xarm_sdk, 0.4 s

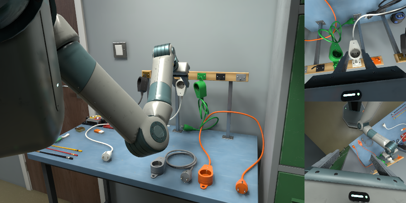R 513 101 637, 0 0 -100, 0 100 0, 128. L 632 521 271, 57 56 -60, -70 71 0, 49. Camera 149 -390 494, 33 90 -28, 93 -36 -5
right.set_servo_cartesian([513.0, 100.8, 637.0, -179.9, -0.1, 180.0])
right.set_gripper_position(850)
left.set_servo_cartesian([632.4, 521.1, 271.5, 179.8, 53.2, -135.4])
left.set_gripper_position(326)

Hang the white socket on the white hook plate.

right.set_servo_cartesian([512.8, 100.7, 637.1, -179.9, -0.1, 180.0])
left.set_servo_cartesian([631.9, 520.5, 271.0, 179.8, 53.2, -135.3])
left.set_gripper_position(472)
